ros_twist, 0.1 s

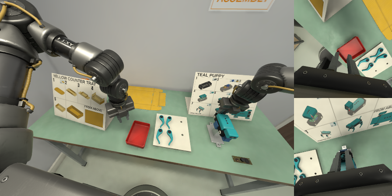R 599 -314 138, 26 2 -96, 7 -100 0, 14. L 402 200 182, 6 2 -100, 63 -78 2, 25. Base. Camera 131 19 606, 71 17 -68, 23 -97 0

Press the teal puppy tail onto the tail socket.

right_twist: {linear: {x: 0.000, y: 0.000, z: -0.004}, angular: {x: 0.00, y: 0.00, z: 0.00}}
right_gripper: {position: 0.029}
left_twist: {linear: {x: 0.000, y: 0.000, z: 0.000}, angular: {x: 0.00, y: 0.00, z: 0.00}}
left_gripper: {position: 0.025}
cmd_vel: {linear: {x: 0.000, y: 0.000}, angular: {z: 0.00}}
